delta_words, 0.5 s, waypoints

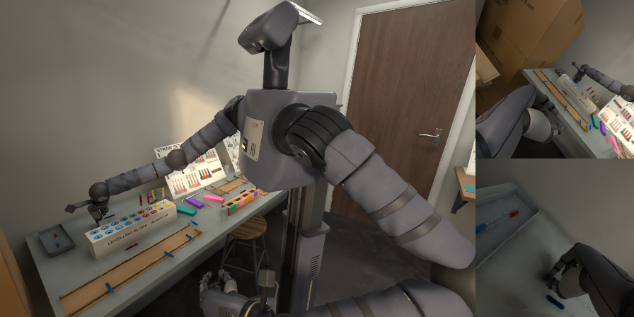R -598 584 815, 6 99 8, -78 0 62, 0, tips 15 37 124, 16 58 125, 7 44 72, -10 40 64, -22 40 57. L -52 453 424, -18 24 95, 98 -5 20, 6, tips 15 -32 125, 15 -62 125, 7 -44 74, -10 -40 66, -21 -39 59. Base. Camera 603, 0 32 95, 100 -1 0

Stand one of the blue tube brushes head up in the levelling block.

R right 27 up 166 near 53 tipnear 18 cw 3 tipleft 21t500502499i500498500m500500500r500500500l500500500 L right 0 open 1t500500500i500500500m500500499r500500500l500500500 B500500500
